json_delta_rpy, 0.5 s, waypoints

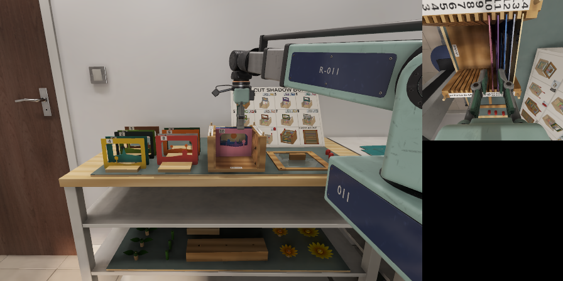R 252 -574 947, 0 0 -100, -3 -100 0, 21. Base. Camera 371 268 1108, -1 -97 -25, -100 1 -1

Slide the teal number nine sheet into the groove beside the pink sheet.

{"arm": {"position": {"x": 53.5, "y": 7.0, "z": 33.3}}, "base": {"forward": -0.2, "left": 0.0, "turn_left": 0.0}}
